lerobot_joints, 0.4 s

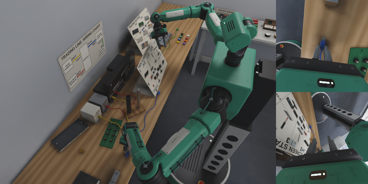R joints 104 59 -105 96 -44 96 -53, 501 -299 321, -48 43 -77, -87 -9 49, 40. L joints 68 68 -103 114 58 -75 145, 445 417 18, 0 24 -97, 100 0 0, 14. Torso joints 676. Base. Camera 161 886 1192, 28 -60 -75, -91 -41 -1
{"right_j1.pos": 103.9, "right_j2.pos": 59.4, "right_j3.pos": -105.0, "right_j4.pos": 95.8, "right_j5.pos": -44.4, "right_j6.pos": 95.6, "right_j7.pos": -52.7, "right_grip.pos": 36, "left_j1.pos": 68.4, "left_j2.pos": 68.1, "left_j3.pos": -102.8, "left_j4.pos": 113.7, "left_j5.pos": 58.4, "left_j6.pos": -75.0, "left_j7.pos": 144.9, "left_grip.pos": 12, "t1.pos": 676.1, "forward.pos": 0.0, "left.pos": 0.0, "turn_left.pos": 0.0}

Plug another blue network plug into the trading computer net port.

{"right_j1.pos": 101.9, "right_j2.pos": 49.7, "right_j3.pos": -105.2, "right_j4.pos": 79.0, "right_j5.pos": -43.8, "right_j6.pos": 99.4, "right_j7.pos": -58.9, "right_grip.pos": 36, "left_j1.pos": 72.2, "left_j2.pos": 74.4, "left_j3.pos": -100.0, "left_j4.pos": 118.2, "left_j5.pos": 62.3, "left_j6.pos": -79.1, "left_j7.pos": 140.2, "left_grip.pos": 0, "t1.pos": 674.3, "forward.pos": 0.0, "left.pos": 0.1, "turn_left.pos": 0.0}
